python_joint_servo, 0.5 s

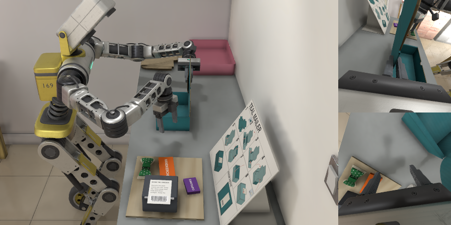R joints 83 52 -75 109 -98 98 -84, 445 -231 108, 11 -5 -99, 66 75 4, 80. L joints 67 27 -48 60 118 -82 110, 559 73 164, -8 -90 -42, -100 9 0, 9. Torso joints 332. Base. Camera 380 -1558 1001, 4 85 -53, 100 -5 0
right.servo_j([1.446, 0.912, -1.315, 1.905, -1.715, 1.719, -1.462])
right.gripper.move(0.080)
left.servo_j([1.172, 0.477, -0.839, 1.047, 2.059, -1.433, 1.913])
left.gripper.move(0.009)
torso.move(0.332)
base.move(0.000, 0.000, 0.000)

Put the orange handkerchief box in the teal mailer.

right.servo_j([1.387, 1.196, -1.253, 1.713, -1.615, 1.724, -1.265])
